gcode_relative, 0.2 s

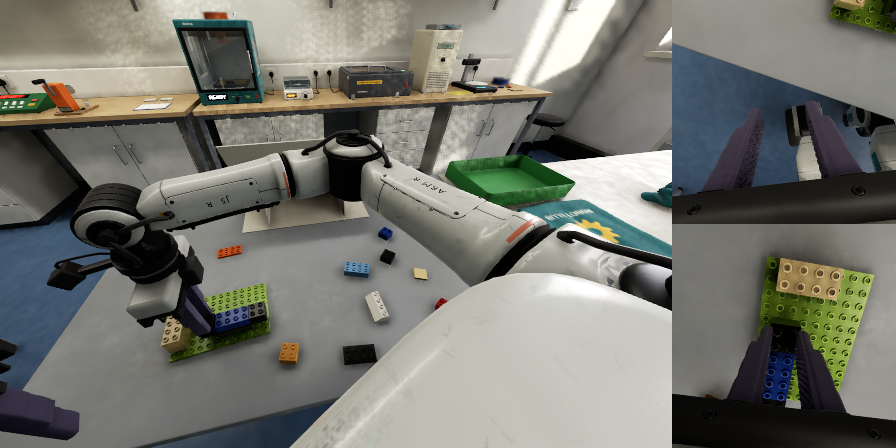R 455 20 67, 1 1 -100, 94 -35 0, 25. L 360 189 152, 0 0 -100, 0 -100 0, 45. Base. Head -39 41. Camera 135 -53 491, 59 -47 -66, -63 -78 0

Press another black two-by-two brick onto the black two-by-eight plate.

T1 G91 G1 X0.0 Y0.0 Z8.0 A0.0 B0.0 C0.0 S0.0
